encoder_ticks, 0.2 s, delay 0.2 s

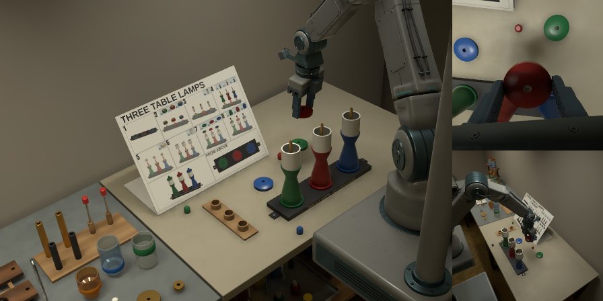R joints 31 36 18 105 -13 35 -17, 565 -142 979, 10 2 -99, 19 -98 0, 58. Torso joints 606. Base. Camera -512 909 1899, 67 -48 -57, -62 -78 -7
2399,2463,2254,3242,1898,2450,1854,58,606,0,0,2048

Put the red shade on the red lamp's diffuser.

2385,2306,2244,3396,1958,2439,1963,48,606,0,0,2048
